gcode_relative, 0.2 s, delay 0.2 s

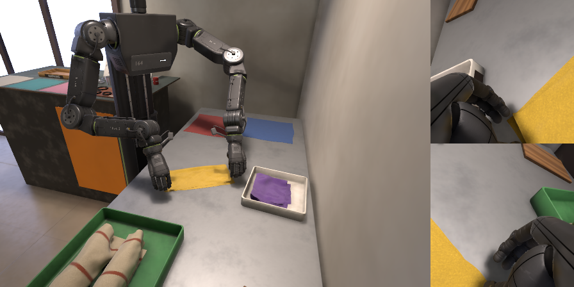R 479 -193 844, -7 13 -99, 95 -29 -10, 23, tips 13 22 105, 18 57 105, 3 57 105, -10 57 102, -23 59 92. L 582 41 843, -12 8 -99, -82 56 14, 30, tips 13 -18 104, 17 -60 105, 4 -61 105, -11 -61 102, -23 -63 92. Base. Camera 1092 -549 1383, -63 61 -48, 69 73 3

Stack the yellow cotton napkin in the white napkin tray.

T1 G91 G1 X1.6 Y-1.6 Z14.4 A-0.4 B-2.6 C0.0 S22.4
T2 G91 G1 X3.4 Y-0.1 Z14.6 A-1.4 B-1.8 C0.1 S30.8
